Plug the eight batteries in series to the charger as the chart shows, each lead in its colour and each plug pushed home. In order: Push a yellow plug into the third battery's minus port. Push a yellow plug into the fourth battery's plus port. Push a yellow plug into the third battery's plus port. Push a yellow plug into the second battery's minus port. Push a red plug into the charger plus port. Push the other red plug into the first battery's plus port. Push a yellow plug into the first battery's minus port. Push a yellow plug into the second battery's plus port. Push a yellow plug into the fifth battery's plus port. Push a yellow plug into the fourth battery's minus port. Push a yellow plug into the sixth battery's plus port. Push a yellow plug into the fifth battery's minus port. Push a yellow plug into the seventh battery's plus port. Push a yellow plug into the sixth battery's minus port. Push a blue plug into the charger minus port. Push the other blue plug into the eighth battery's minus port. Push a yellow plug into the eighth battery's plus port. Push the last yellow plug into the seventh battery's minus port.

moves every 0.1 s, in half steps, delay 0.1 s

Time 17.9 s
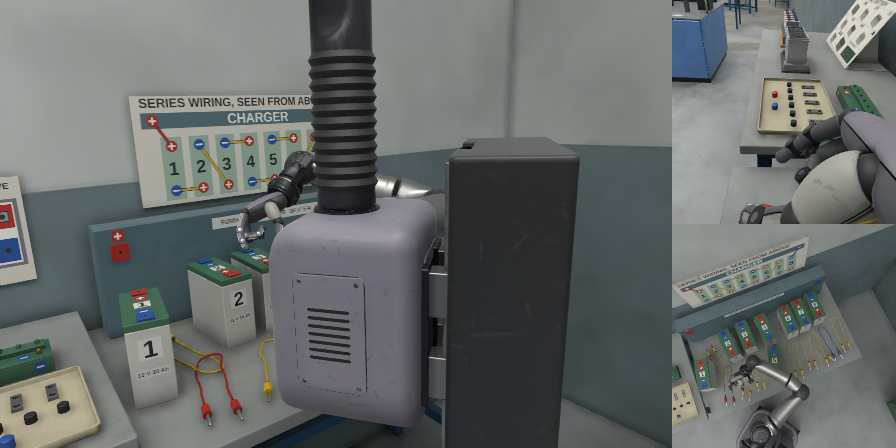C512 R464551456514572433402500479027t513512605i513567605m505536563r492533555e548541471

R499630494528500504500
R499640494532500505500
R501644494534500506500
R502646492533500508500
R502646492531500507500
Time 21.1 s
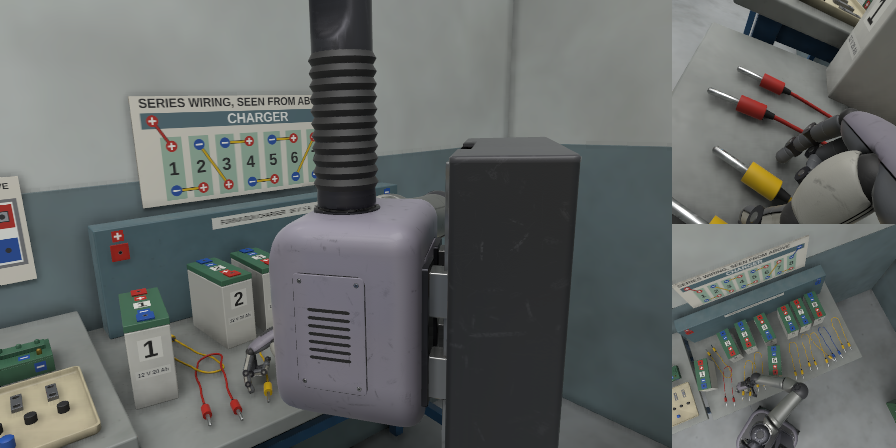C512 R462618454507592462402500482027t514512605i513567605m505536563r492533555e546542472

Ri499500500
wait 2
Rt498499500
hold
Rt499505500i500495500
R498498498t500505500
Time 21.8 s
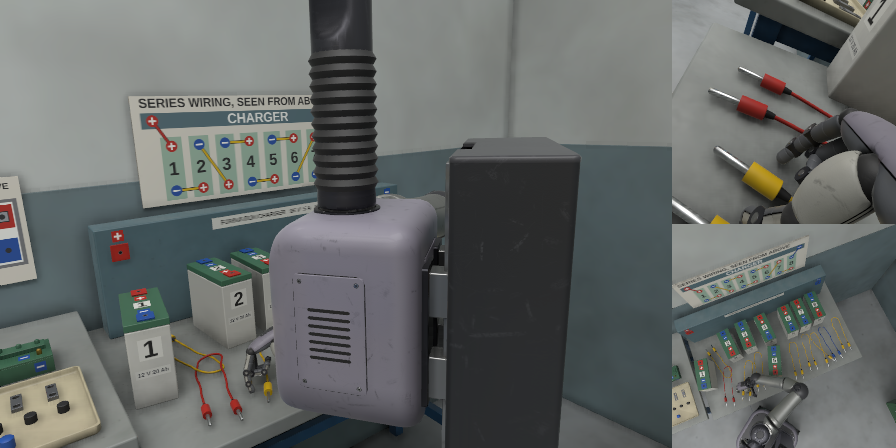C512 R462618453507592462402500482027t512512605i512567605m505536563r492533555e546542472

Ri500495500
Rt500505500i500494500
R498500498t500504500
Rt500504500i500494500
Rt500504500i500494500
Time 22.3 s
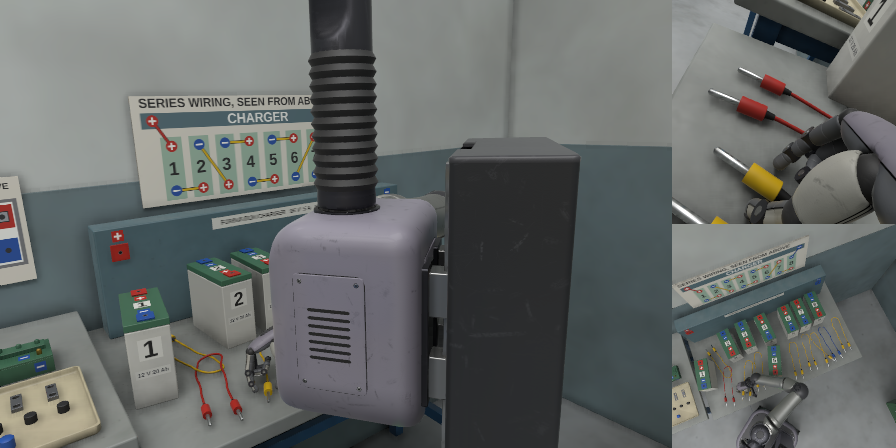C512 R462618453507592462402500482017t512519605i512559605m505536563r492533555e546542472

Rt500505500i500494500
Rt500505500i501494500
Rt500505500i501494500
Rt500505500i501494500
Rt500503500
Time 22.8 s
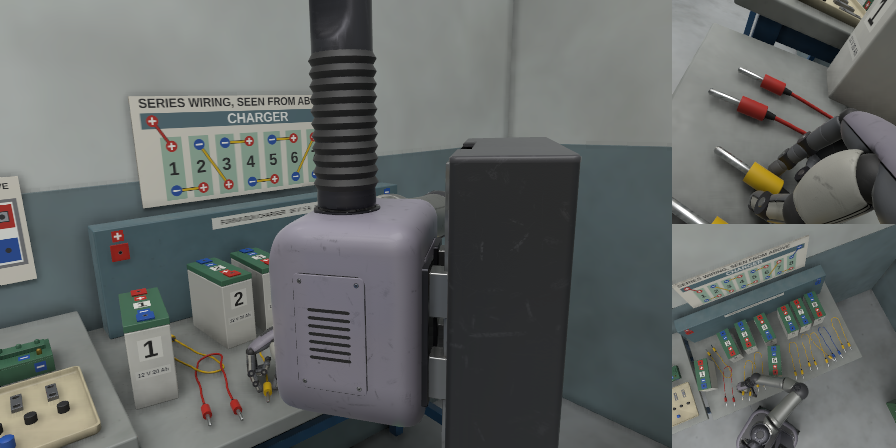C512 R462618453507592462402500482007t513524605i513551606m505536563r492533555e546542472

Rt500509497i501491497m500500499
R498498498t501517494i503483493m500500497r500500498
R498494498i503484493
R498482498502500500500t501510497i501491496m500500497r500500497
R499464496m500500497
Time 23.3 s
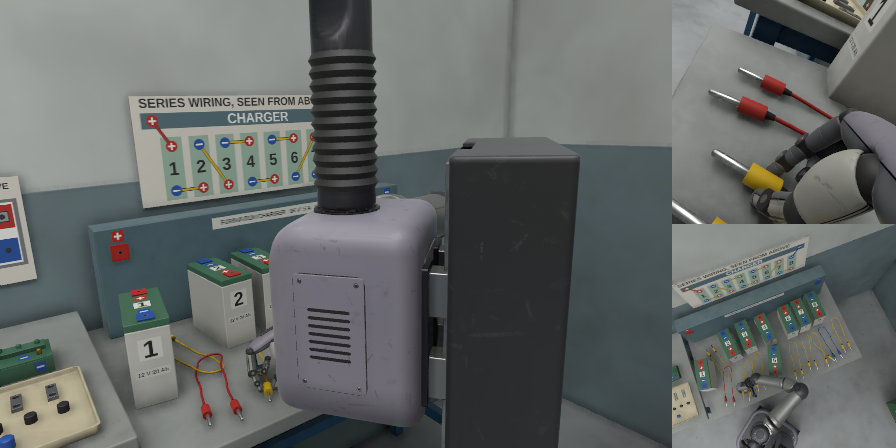C512 R462618453507592462402500482004t512526604i514549606m505536560r492534554e546542472

R500434498506500501500r500500498
R499404506512498503500m500500497r500500498
R495382530523498507500
R491374555536498512500t502511497i502489496m500500497r500500498
R487380585550500515500t502513496i502487495r500500498
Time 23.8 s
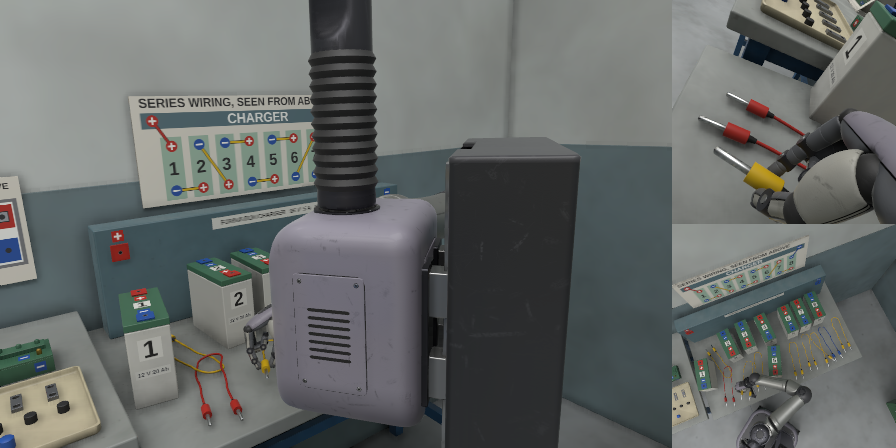C512 R462604455505595468402499482005t512526604i513549605m506537556r492534551e552541468

R484392605560502518500t502515495i503485494m500500498
R479404618563504519500t502518494i503483493m500501498r500501498
R476412626565504519500t502520493i503481492
R472418631568504517500t503521491i504479490
R472424633568502516500r500501499
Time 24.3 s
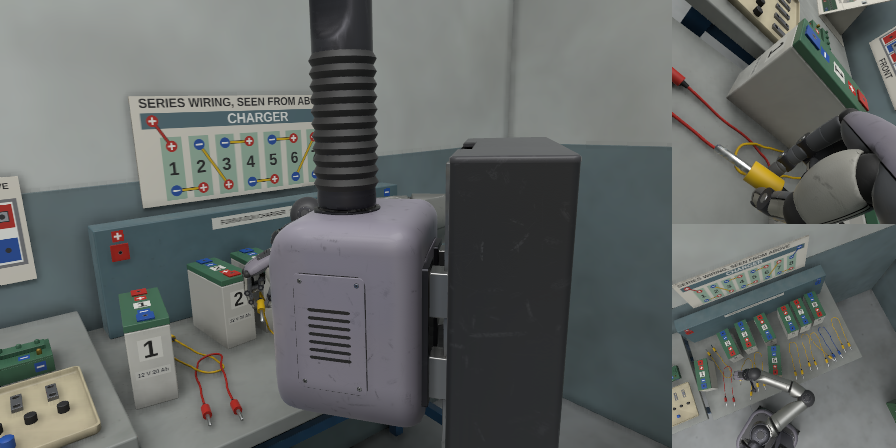C512 R458583476493600506402494481004t513527604i514549605m506537553r492534548e555541465

R469428635568498516500t504521492
R467432636566492515500r500501499
R467436638566486515500
R466440640566480515500
R464446641566476515500
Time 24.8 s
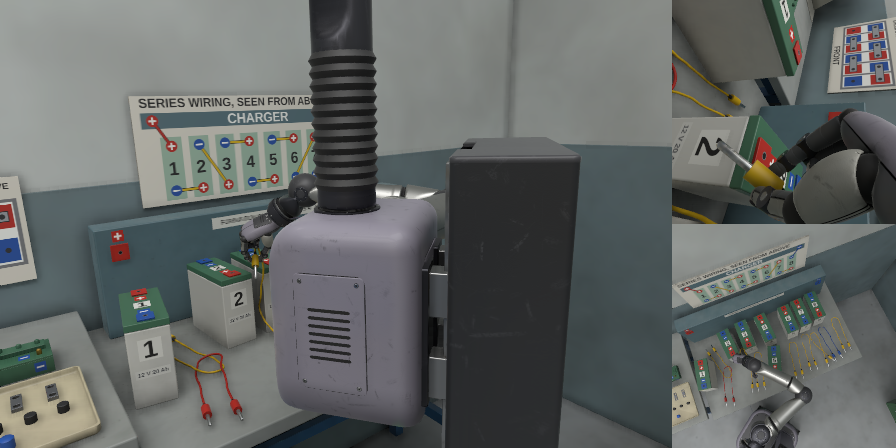C512 R451568505481585549403493475004t514527604i513549605m506537553r492536547e551541468

R463452643566474517500
R462458647564474517500
R461468645560474518500t500521492r500501500
R462496631552478516500
R465522611540484513500
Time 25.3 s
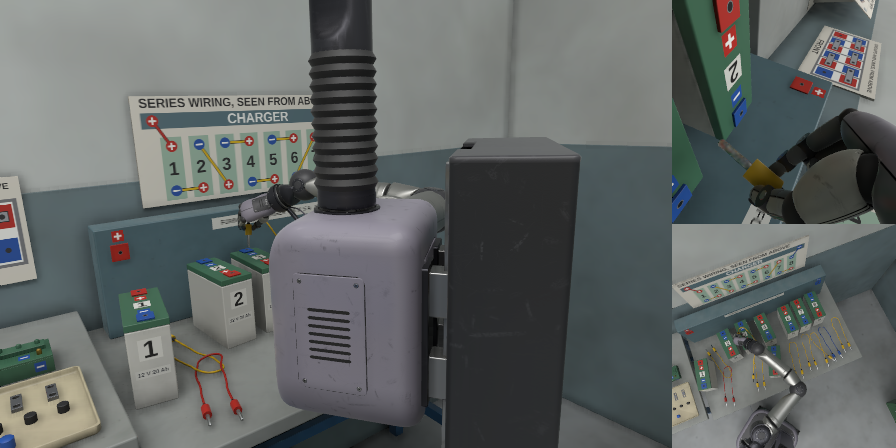C512 R443558535461555574410497456004t515527604i513549605m506537553r492536546e542541474

R474538578527492508500
R485540550517498506500
R493528523
Rt499514495i503485494
Rt498509498i502491497
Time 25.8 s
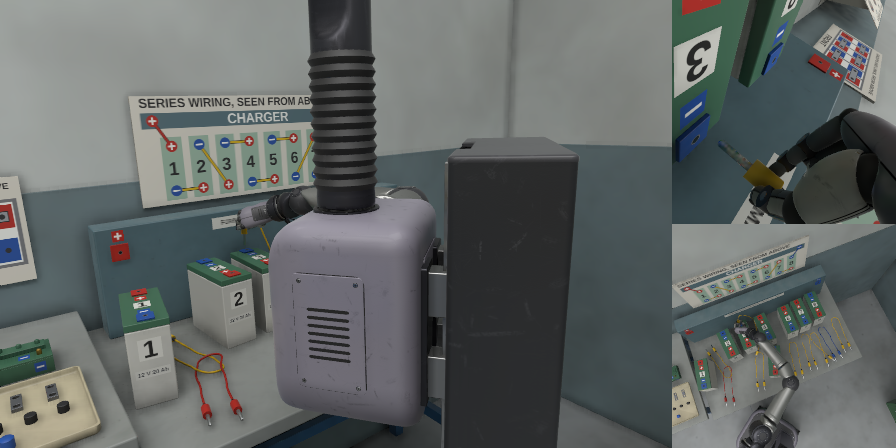C512 R438563551453537580414500449004t514527604i513549605m506537553r492537546e532540478

hold
hold
Rt500510497
hold
hold
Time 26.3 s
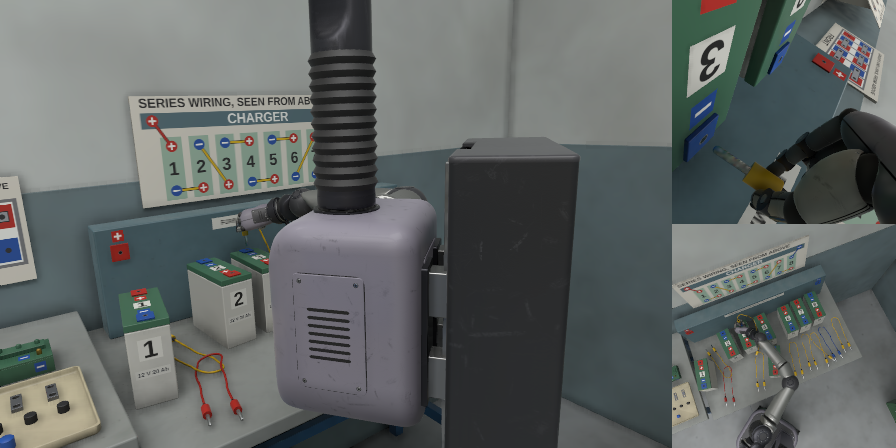C512 R438564551453537580414500449005t512525605i514549605m506537553r492537546e532540479

R499496496
hold
hold
hold
R501488486490498498500
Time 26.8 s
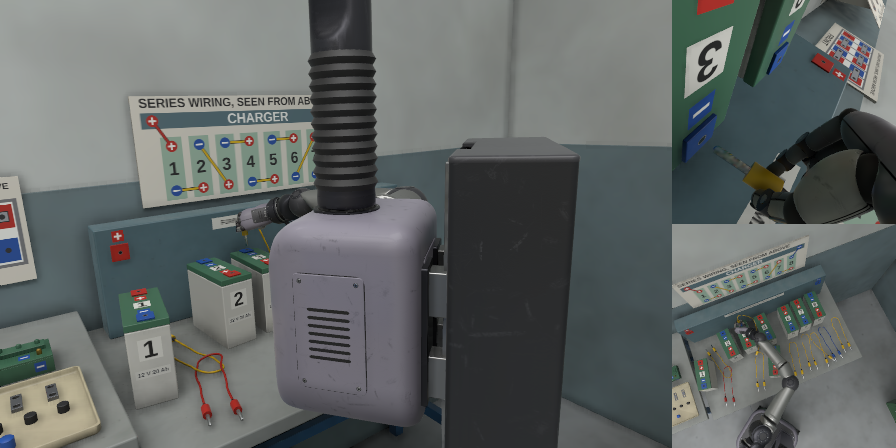C512 R438564551453537580414500449005t512526604i514549605m506537553r492537546e532540479

R504478472479496495500
R509460453461494489500t502510497
R516448438446492484500
R521436425433490481500t502511496i501490496
R523430417425488479500t501514496i501488496
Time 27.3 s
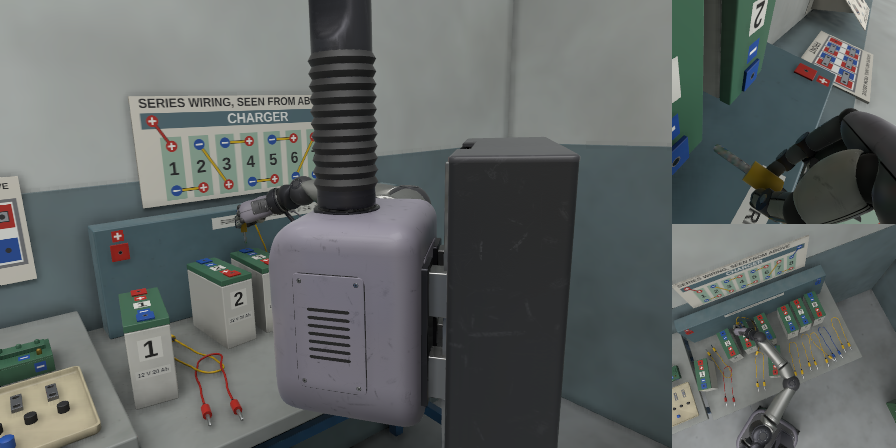C512 R439559545452552571415495447005t513526604i514549605m506537553r492537546e533540478

R522428413421488478500t501516495i502485494
R522426411421488478500t501518494i503483493
R522426411419486477500t501519493i503480491
R522426411419486477500t502521492i504478490
R520428410419486477500
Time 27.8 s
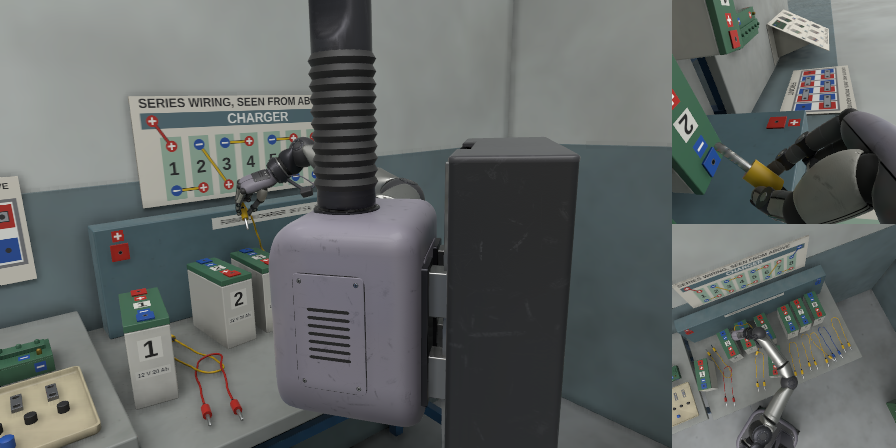C512 R444547527459586530418479447004t513527604i516549605m506537553r492537546e529536480

R518428410419486477500
R518430410419486479500i503479490
R520432410419486479500
R520434412419486479500
R520434412419484477500
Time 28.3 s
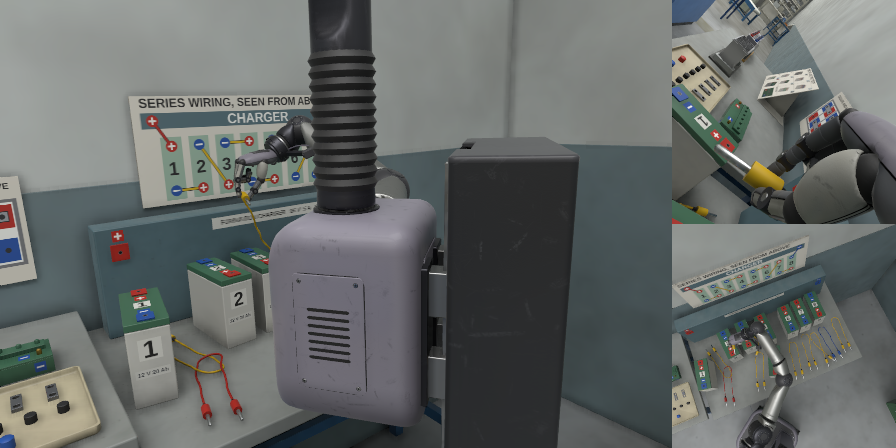C512 R448534508472593475418463457004t513526604i514549605m506537553r492537546e523532481

R520436410419484477500
R520436410419486477500
R520436410419486479500
R520432412420488480500
R516418428434488483500
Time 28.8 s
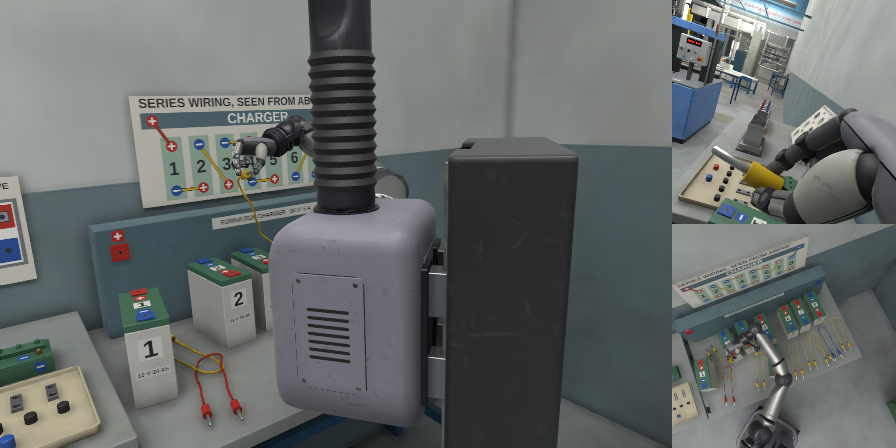C512 R453520489489567427415456472004t513527604i515549605m506537553r492537546e523532481

R512406445452492487500
R506410466t504521491
R502428482486498497500
R500454490494498499500t504518493i502482492
R501476496t503511497i500489496
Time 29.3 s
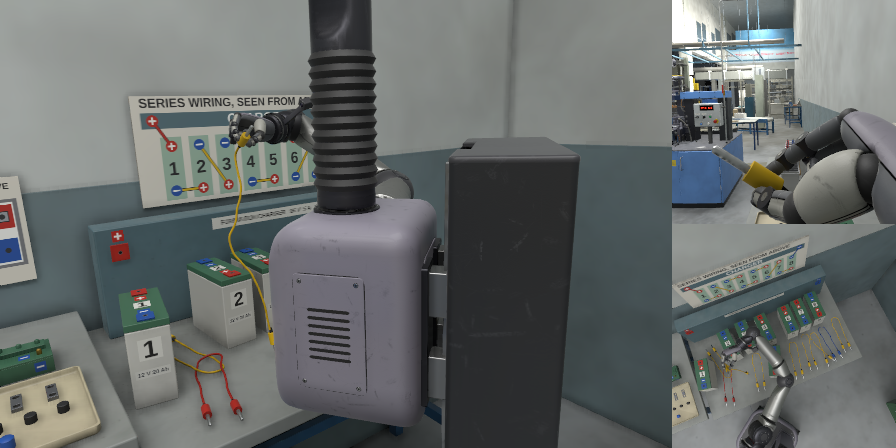C512 R455503478498542409413455481004t513527604i515549605m506537553r492537546e524532481

R500490498498500500500t502509498i500491497
hold
hold
hold
hold
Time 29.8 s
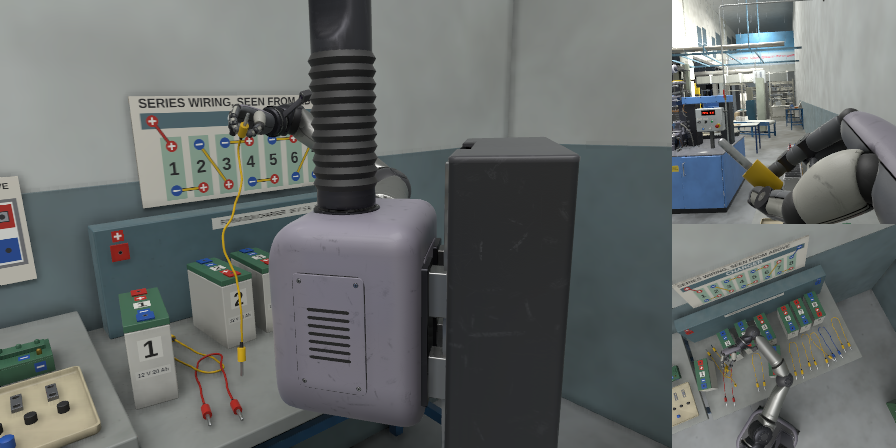C512 R456500478498540409412455482005t515526605i513549605m506537553r492537546e524532481

hold
hold
hold
hold
Rt499510497
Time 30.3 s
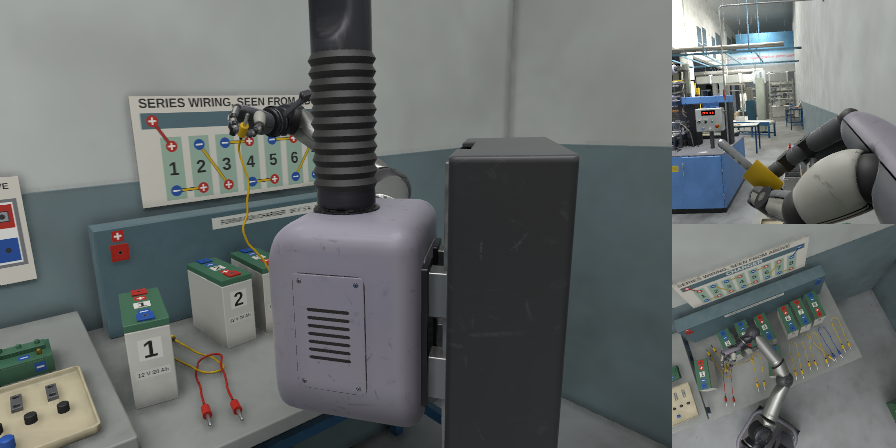C512 R456500478498540409412455482005t515526605i513549605m506537553r492537546e524532481

hold
hold
hold
hold
hold
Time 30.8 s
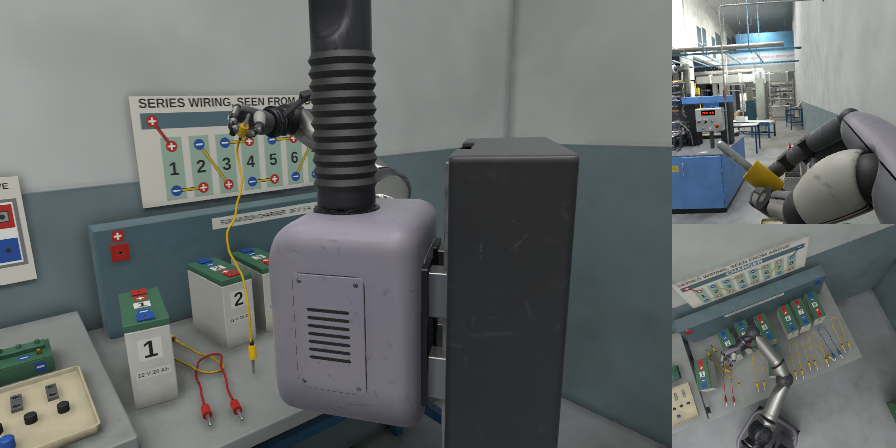C512 R456500478498540409412455482005t514526604i513549605m506537553r492537546e524532481

hold
hold
hold
hold
hold
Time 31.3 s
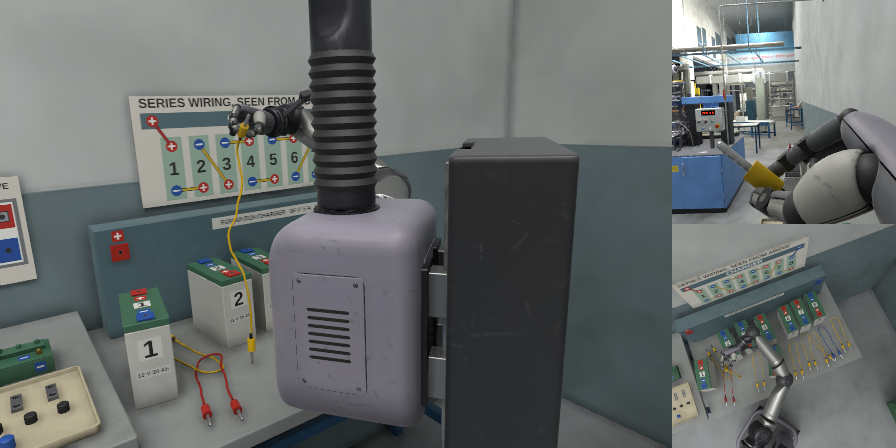C512 R456500478498540409412455482005t514526604i513549605m506537553r492537546e524532481

hold
hold
hold
hold
hold
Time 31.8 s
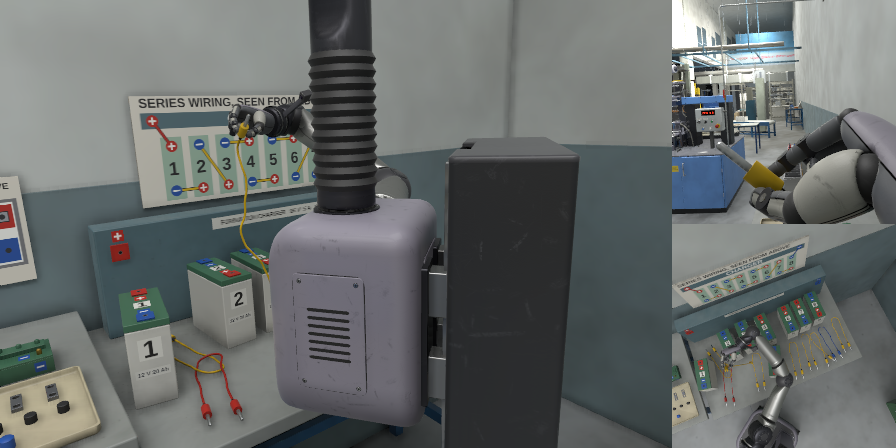C512 R456500478498540409412455482005t514526604i513549605m506537553r492537546e524532481

hold
hold
hold
hold
hold
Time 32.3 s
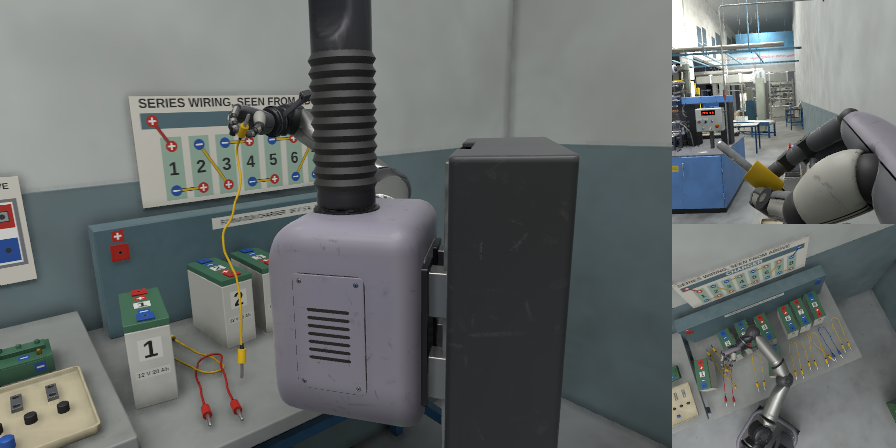C512 R456500478498540409412455482005t514526604i513549605m506537553r492537546e524532481

hold
hold
hold
hold
hold
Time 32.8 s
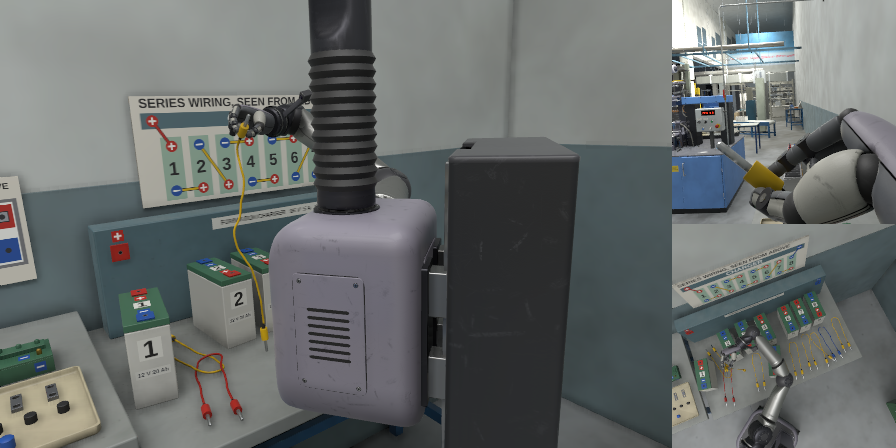C512 R456500478498540409412455482005t514526604i513549605m506537553r492537546e524532481

hold
hold
hold
hold
hold
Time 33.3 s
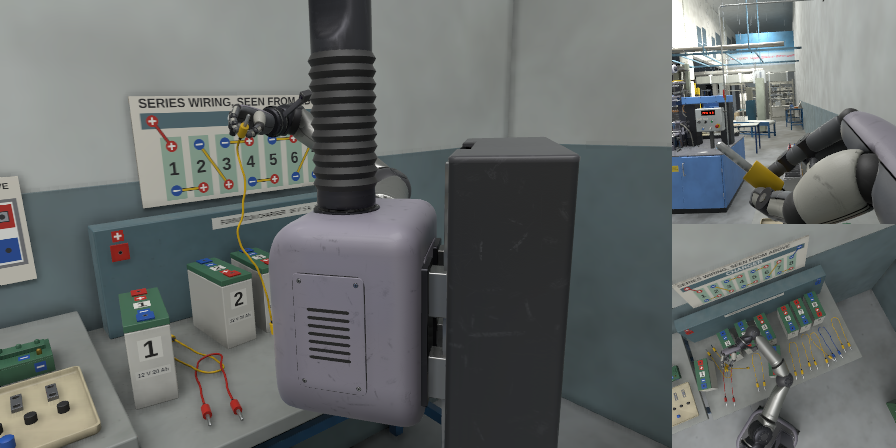C512 R456500478498540409412455482005t514526604i513549605m506537553r492537546e524532481

hold
Rt499509497i502490496
hold
hold
hold
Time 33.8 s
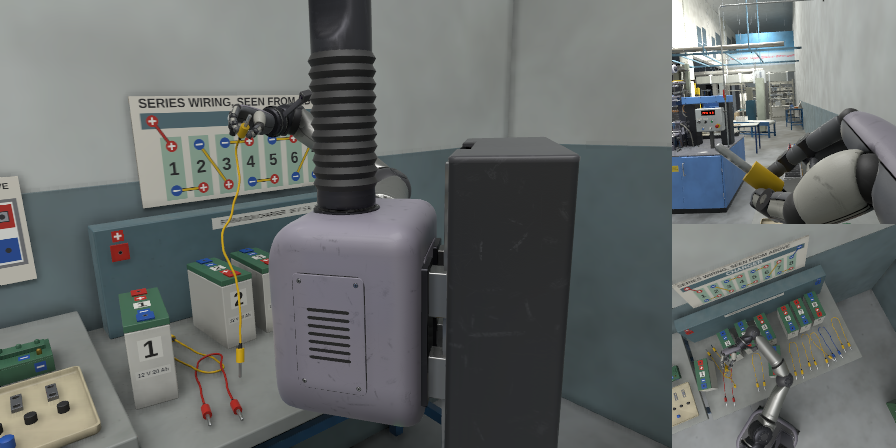C512 R456500478498540409412455482005t512525604i513549605m506537553r492537546e524532481

hold
Rt502511497i501491497
hold
hold
hold
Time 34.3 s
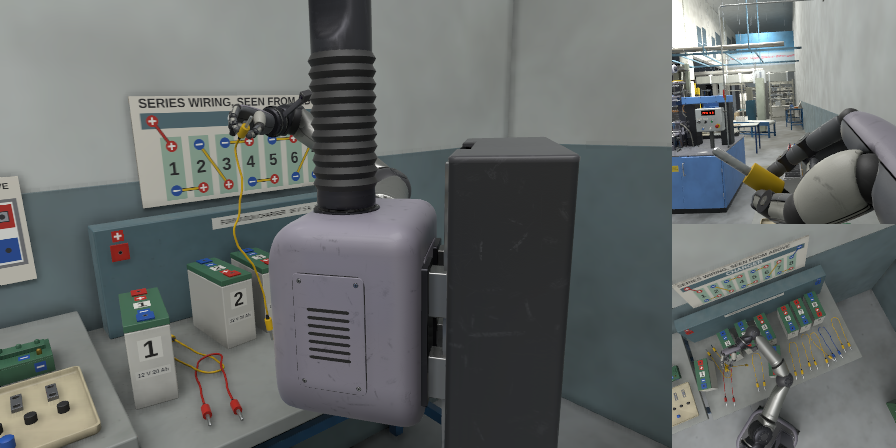C512 R456500478498540409412455482006t512525604i513549605m506537553r492537546e524532481

hold
hold
hold
hold
hold
